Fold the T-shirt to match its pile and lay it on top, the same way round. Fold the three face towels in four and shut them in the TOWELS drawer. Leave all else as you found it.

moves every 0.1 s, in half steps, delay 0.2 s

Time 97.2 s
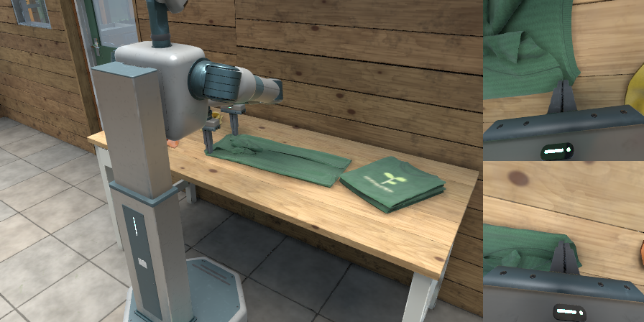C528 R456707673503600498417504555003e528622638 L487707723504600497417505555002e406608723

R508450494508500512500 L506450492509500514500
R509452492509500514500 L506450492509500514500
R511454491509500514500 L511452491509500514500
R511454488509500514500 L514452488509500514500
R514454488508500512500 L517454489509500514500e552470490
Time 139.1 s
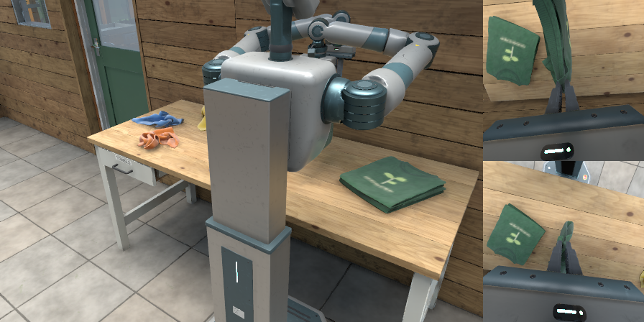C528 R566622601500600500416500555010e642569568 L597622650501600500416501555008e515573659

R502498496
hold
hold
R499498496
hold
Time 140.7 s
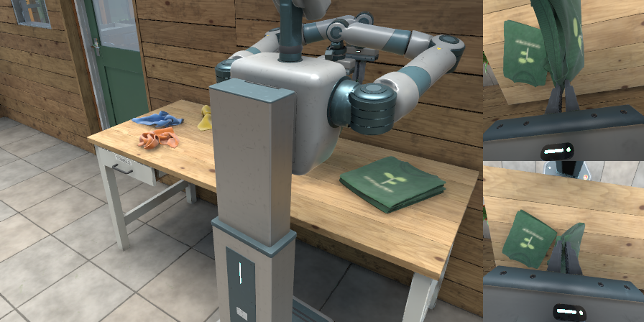C528 R590623586500600500425500566010e663569537 L628623628501600500425501566008e552573649

B500485472
hold
hold
hold
hold
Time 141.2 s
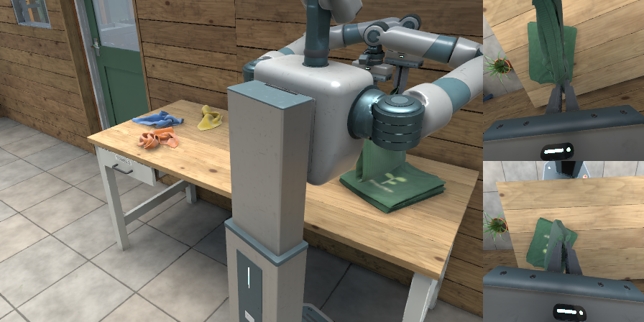C528 R605622571500600501433500574010e670568520 L648622609501600500433500574008e569574641

hold
hold
hold
hold
hold
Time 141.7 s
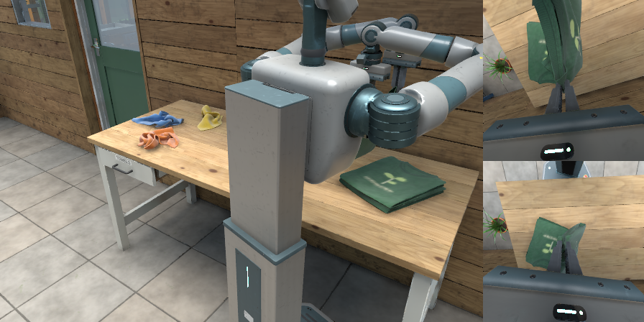C528 R605622571500600500433500574010e670569520 L648623610501600500433501574008e570574641

hold
hold
hold
hold
hold
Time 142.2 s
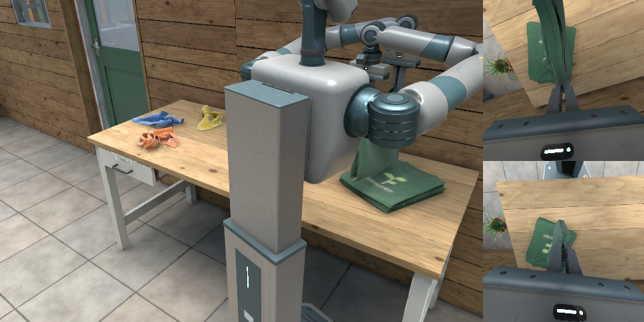C528 R605622572500600500433500574010e670569520 L647623610501600500433501574008e570574641

hold
hold
hold
hold
hold
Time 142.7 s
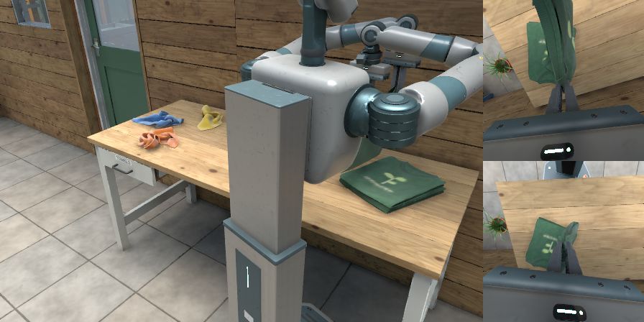C528 R605622572500600500433500574010e670569520 L647623610501600500433501574008e570574641

hold
hold
hold
R501498484500492500500 L488498499500492500500e492490504
R502498472500482500500 L477498498500482500500e481474509
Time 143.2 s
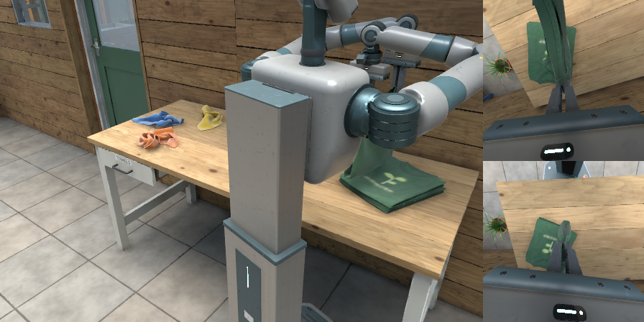C528 R605622572500600500433500574010e670569520 L647623610501600500433501574008e570574641

R505500462500474500500e518492471 L468498500500474500500
R505500457500472500500e521480463 L464498499500470500500
R508498457499470502500e518478464 L462498498499470502500
R509498460499470502500 L461498497500470503500
R510498461499470502500 L461500497500470503500
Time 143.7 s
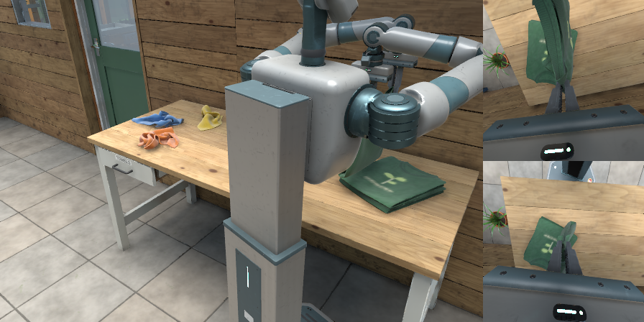C528 R606623566500600501424500564010e673566515 L643623610501600500423501564008e565570644

R510500461498470499500 L459500496500470500500
R512500462498468499500 L457500495500470500500
R511500464498468499500 L456500493500468500500
R511502466500468500500 L455500491500468500500
R513502465500468500500 L456500489500468500500
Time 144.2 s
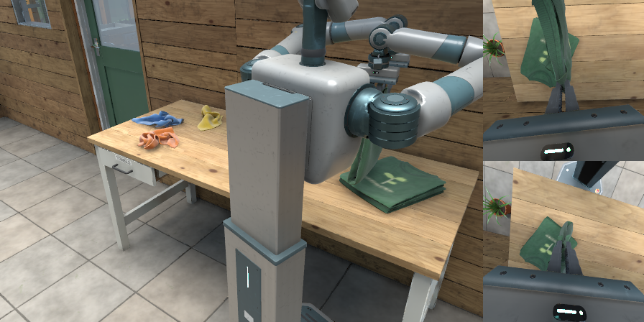C528 R608623559500600500412500547010e676567510 L635623610500600500412500547008e559570647

R514502466500468500500 L456500489500468500500
R513502468500468500500 L456502489500470500500
R513502470500468500500 L455502488499470502500
R514502473498470499500 L454502485499470502500
R514502473498470499500 L454502485499468502500
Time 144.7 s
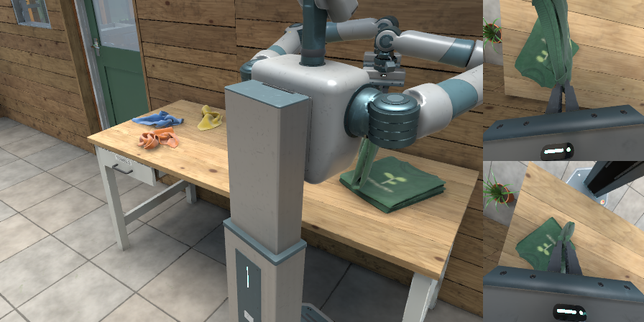C528 R611624553500600500404500527009e679569504 L627624608501600501404500528008e553570650

R516504474498470499500 L455502483500468500500
R516504474500468500500 L455504481500468500500
R516504474500468500500e514500466 L455504481500468500500
R516504477500468500500e513486460 L453504479500470500500e476494510
R515504479500468500500e513488465 L454504478500470500500
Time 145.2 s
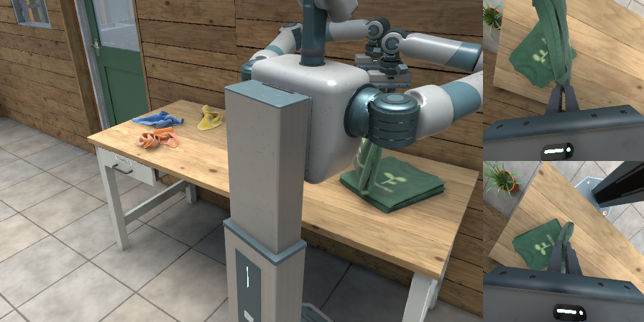C528 R614625548500600500400500507009e682572499 L618625606500600500400500507008e548570652

R515504482500468500500e513498468 L453504477500468500500
R515504482500468500500 L454504475499468502500
R516506484500468500500 L454504475499468502500
R516506484500470500500 L455504473499470502500
R513506485500470500500 L455506471500470500500
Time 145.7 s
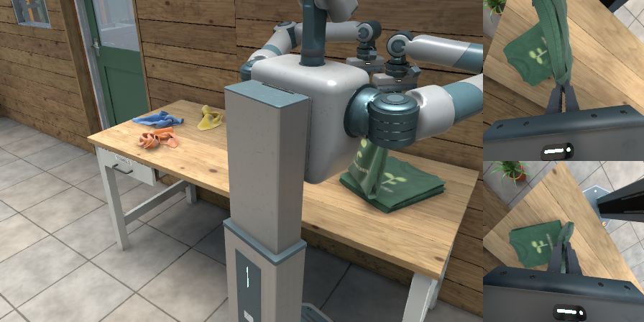C528 R618626545500600500401500485009e684570493 L609626601500600500401500486007e543569654

R513506485501470498500 L456506469500470500500
R512506486501468498500 L456506469500468500500
R512506489500468500500 L456506469499468502500
R511506491500470500500 L459506468499470502500
R512506494500474500500 L463506469500474500500e486454495
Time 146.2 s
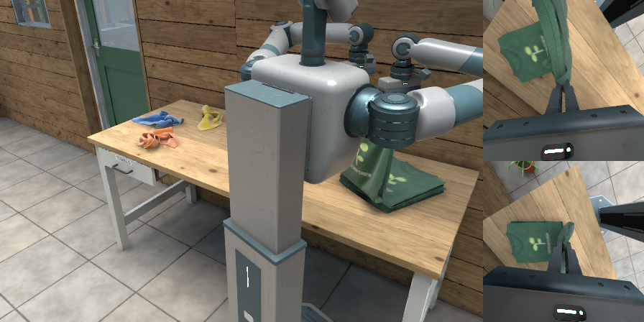C528 R621627542500600500406500465009e685574490 L601627596501600500406501465007e540568655

R509504494500478500500 L470504474500478500500e480422491
L480500483e482428490
R501500496 Le487458494
R500500497
hold
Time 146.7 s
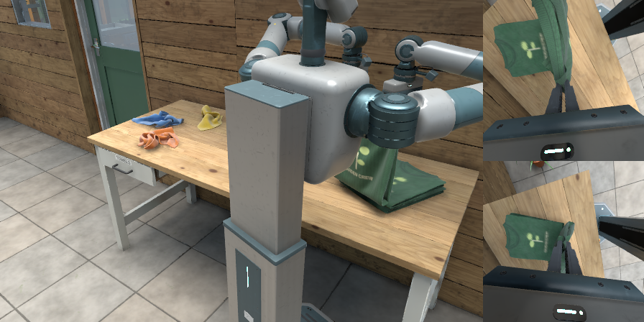C528 R623629541500600500413500451009e686576488 L595629591500600501413501452007e537558653

hold
hold
L498498496500498500500
hold
R497498498
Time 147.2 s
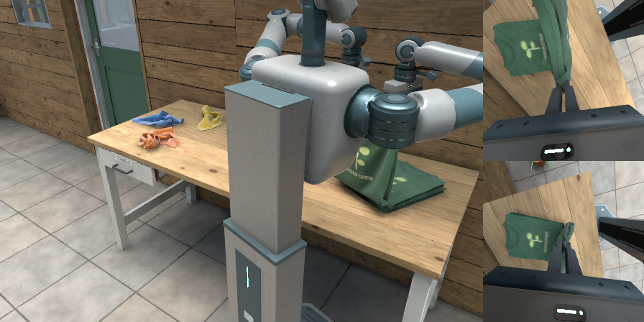C528 R623629542500600500413500451009e686576488 L594629592500600500413500451007e537557653

L498498499
hold
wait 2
R497518498 L498520499e503502500
R500538497501498498500 L498540499e506502499
R506552502500498500500 L506552502499500502500e509510501
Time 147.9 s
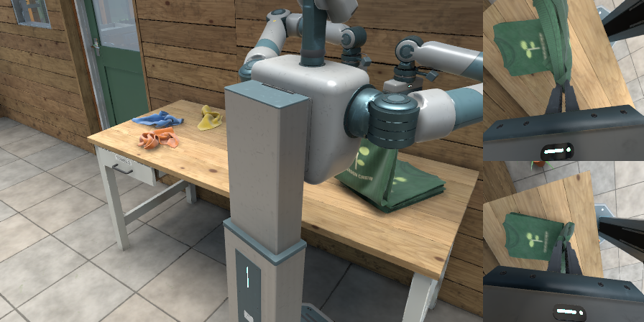C528 R623629542500600500413500451009e686576488 L594629591500600500413500451007e537557653

R517552507 L514552508
R530542513500498503500 L528542515498498503500
R541532522499498504500 L540532523
R549524527 L549522527499498504500
R554520528499500502500 L553520530
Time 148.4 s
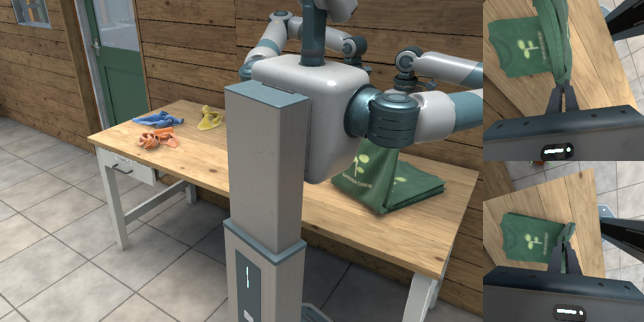C528 R625638543499600500413499450009e687584486 L597638593499600499413498451007e539560653

R554522528499500502500 L553522530499500502500
R551526528499500502500 L551526528499500502500
R549530527499500502500 L549532527499500502500
R548534526499500502500 L548534526499500502500
R546536525499500502500 L546536525499500502500
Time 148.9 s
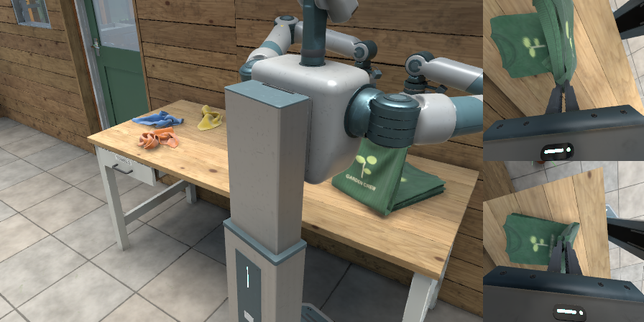C528 R636643549496600498413496450009e688588483 L607643599496600498413496450007e545565653

R546538525499498502500 L544538524499500502500
R544540524500498503500 L544540524499498502500e534524490
R544542524 L544542524500498503500
R543542523500500503500 L543542525500498503500
R544542524499500502500 L543542523499500502500
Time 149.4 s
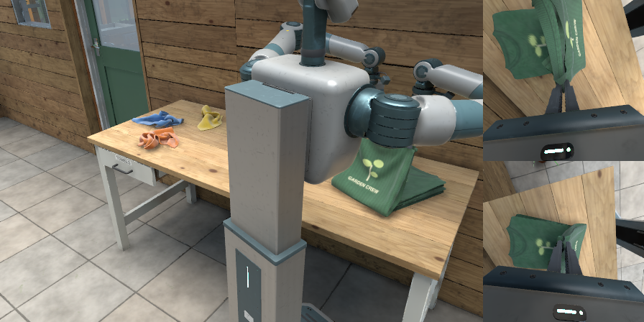C528 R645651555494600497414493450009e688594482 L617651604494600496413493451007e551570651

R543542523 L543542523499500502500
R542542524499498502500 L542542524499500502500
R542544524499498502500 L540544523
R541546522 L540546523499500502500
R539546520499500502500 L538546522498498503500
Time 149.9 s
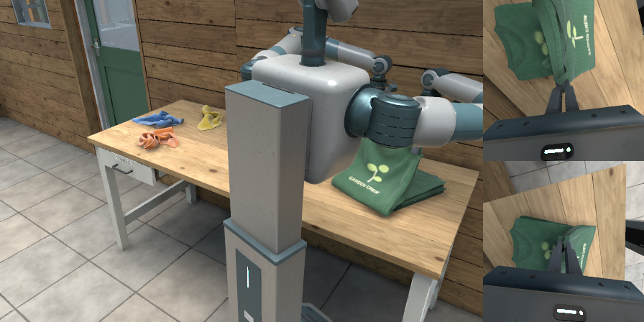C528 R654660560493600496414491450009e687598483 L626660609492600496413491451007e557576649

R539546520499500502500 L538546522
R538546522 L538546522
R538548522500500503500 L538548522500500503500
R538546522500500503500 L537548521500500503500
R539546520498500503500 L537548521499500504500
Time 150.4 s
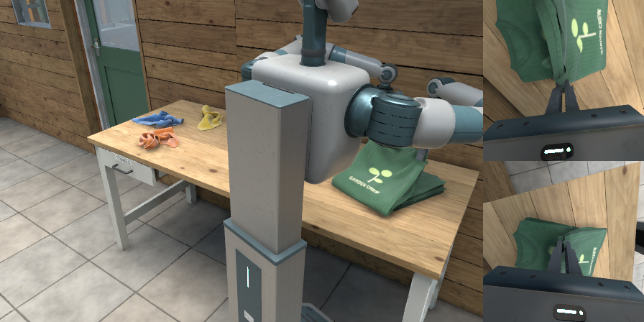C528 R662669564491599494414489451009e686603485 L634669614490599494414489451007e563583646

R537548521 L537548521e541536473
R537548521499498502500 L537548521499500502500e542536471
R537548521499498502500 L537548521499500502500e545536468
R538548519 L537548521
R537550521499500502500 L538548519499500502500
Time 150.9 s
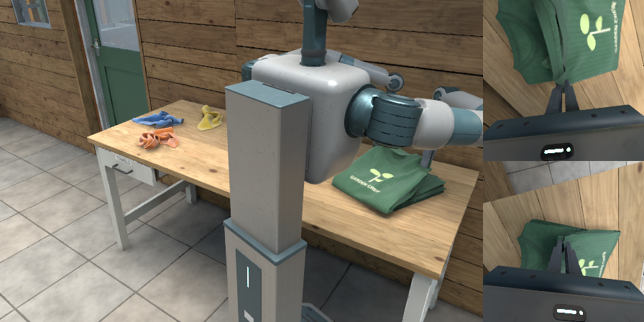C528 R670679569488599493414486451009e683608489 L642680619487599493414486451007e571590641

R537550521500500503500 L537548521499498502500
R537548521499500504500 L535550520498498503500
R533546519 L533548519
R524534512499500502500 L522534513500500503500
R513518506
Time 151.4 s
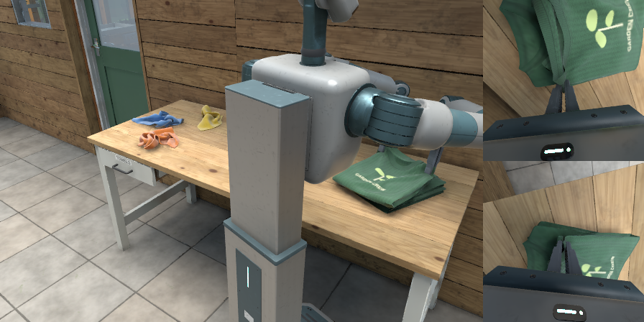C528 R678689573485599492415483451009e680612494 L649690623485599491415483451007e578598634

hold
hold
hold
hold
L498500499
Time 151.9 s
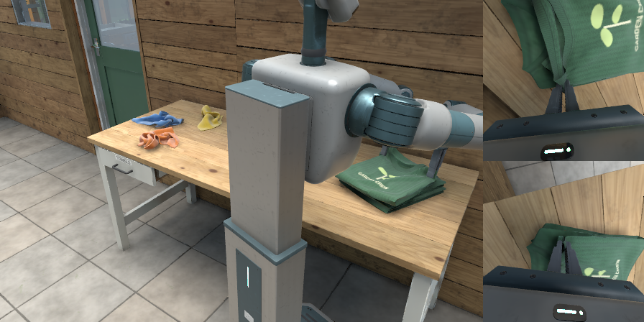C528 R680693574485599492414483451009e679613496 L652693624485598492414482451007e581600632

hold
L497500500
R499498502
hold
L499498502
hold
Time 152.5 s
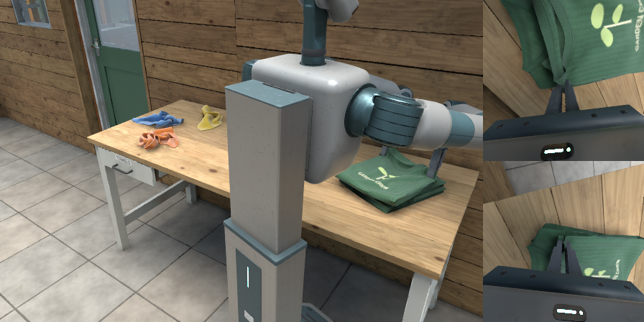C528 R680693575485599492414483451009e679613496 L652693624485598492414482451007e581600632

hold
hold
hold
R500498500 L503500502
R500502500499500502500 L511502505
R503504500 L517504507499500502500
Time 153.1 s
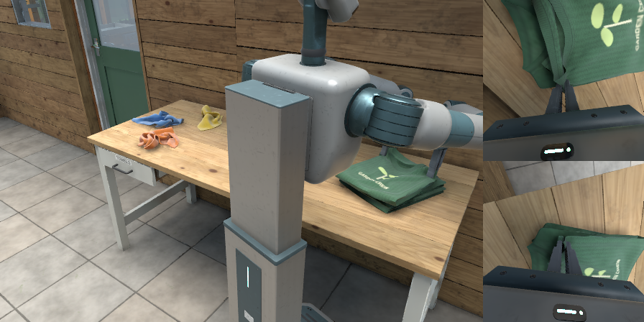C528 R680693575485599492414483451009e679613497 L652693625485598492415482451007e581600631

R503508500498500503500 L519506508
R504510501 L517508507499500502500
R504514501 L515512506499500502500
R504516501498500503500 L514514505499500502500
R503518500 L510516502
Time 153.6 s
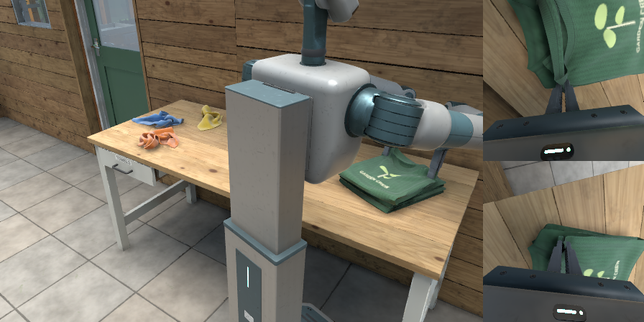C528 R681695575483598491415481452009e678614498 L656695626483598490415481452007e585603626

L506514502
R501510498
R501504498e498496510 L502508501
hold
hold
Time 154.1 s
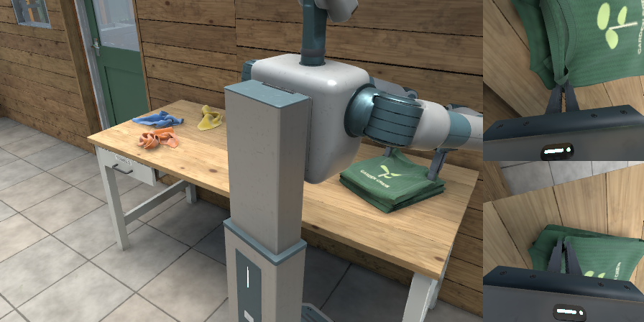C528 R682697575482598490415479452009e677615500 L657696627482598490415479452008e588605623

hold
hold
L502506501501500498500
hold
L502504501
L500502500
